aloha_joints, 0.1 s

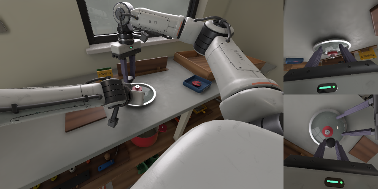R joints 113 49 -99 80 -77 100 -157, 515 -329 105, 1 0 -100, -13 99 0, 37. L joints 107 -15 -107 85 65 -42 66, 441 -293 37, 43 -58 -69, 81 59 0, 70. Torso joints 258. Camera 131 -57 378, 57 -53 -63, -68 -73 0
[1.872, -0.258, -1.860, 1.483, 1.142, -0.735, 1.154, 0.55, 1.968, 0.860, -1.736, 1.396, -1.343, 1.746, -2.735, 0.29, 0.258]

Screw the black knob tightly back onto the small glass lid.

[1.857, -0.266, -1.871, 1.467, 1.165, -0.730, 1.133, 0.55, 1.972, 0.953, -1.733, 1.483, -1.351, 1.762, -2.781, 0.21, 0.258]
